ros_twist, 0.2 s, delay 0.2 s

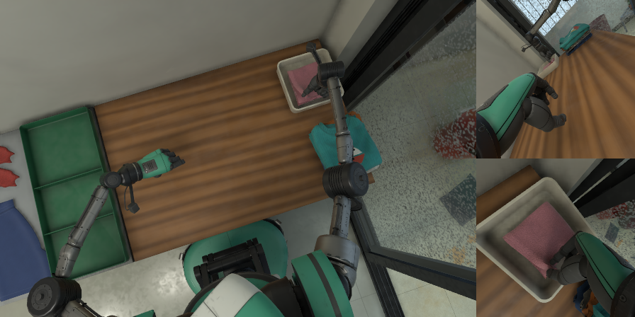R 607 -466 54, -6 50 -87, 19 -85 -50, 4, tips 14 29 126, 17 53 126, 7 44 65, -10 42 57, -22 41 52. L 498 61 94, 9 -40 -91, -5 91 -41, 21, tips 15 -21 125, 15 -72 125, 6 -43 75, -10 -40 66, -22 -39 60. Base. Camera 284 -84 1164, 16 -6 -99, -32 -95 0

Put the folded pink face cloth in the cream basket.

right_twist: {linear: {x: 0.000, y: 0.000, z: 0.000}, angular: {x: 0.00, y: 0.00, z: 0.00}}
right_gripper: {position: 0.009}
right_thumb: {thumb_x: 0.000, thumb_y: -0.006, thumb_z: -0.001}
right_index: {index_x: 0.000, index_y: 0.000, index_z: 0.000}
right_middle: {middle_x: 0.000, middle_y: 0.000, middle_z: 0.000}
right_ring: {ring_x: 0.000, ring_y: 0.000, ring_z: 0.000}
right_little: {little_x: 0.000, little_y: 0.000, little_z: 0.000}
left_twist: {linear: {x: 0.000, y: 0.000, z: 0.000}, angular: {x: 0.00, y: 0.00, z: 0.00}}
left_gripper: {position: 0.022}
left_thumb: {thumb_x: 0.000, thumb_y: 0.000, thumb_z: 0.000}
left_index: {index_x: 0.000, index_y: 0.000, index_z: 0.000}
left_middle: {middle_x: 0.000, middle_y: 0.000, middle_z: 0.000}
left_ring: {ring_x: 0.000, ring_y: 0.000, ring_z: 0.000}
left_little: {little_x: 0.000, little_y: 0.000, little_z: 0.000}
cmd_vel: {linear: {x: 0.000, y: 0.000}, angular: {z: 0.00}}
